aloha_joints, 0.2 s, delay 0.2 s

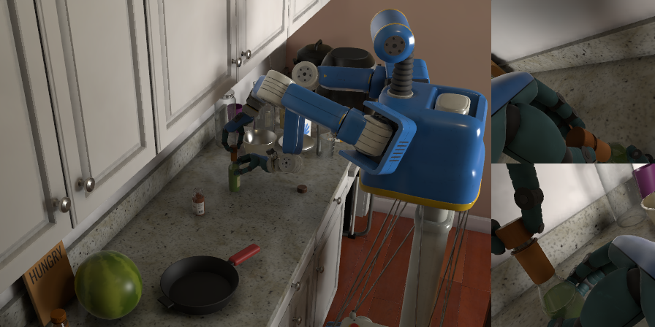R joints 95 16 -132 99 -162 84 47, 619 -9 90, 77 51 -38, 56 -83 0, 36, tips 15 21 124, 21 72 125, 4 72 125. L joints 108 20 -108 75 86 -82 126, 625 -6 186, 0 0 -100, -64 -77 0, 18, tips 16 -30 124, 21 -64 125, 4 -62 125. Torso joints 740. Camera -165 1802 1194, 33 -81 -48, -93 -38 0
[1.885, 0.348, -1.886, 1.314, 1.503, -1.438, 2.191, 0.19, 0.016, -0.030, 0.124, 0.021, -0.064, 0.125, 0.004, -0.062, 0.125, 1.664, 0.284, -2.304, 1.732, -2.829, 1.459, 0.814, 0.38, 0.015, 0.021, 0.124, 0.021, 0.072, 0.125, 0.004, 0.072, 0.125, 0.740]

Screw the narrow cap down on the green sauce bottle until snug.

[1.882, 0.640, -1.926, 1.652, 1.191, -0.855, 1.559, 0.02, 0.020, -0.068, 0.106, 0.020, -0.039, 0.114, 0.005, -0.049, 0.119, 1.658, 0.281, -2.306, 1.725, -2.827, 1.451, 0.811, 0.22, 0.016, 0.060, 0.108, 0.020, 0.046, 0.117, 0.005, 0.060, 0.121, 0.739]
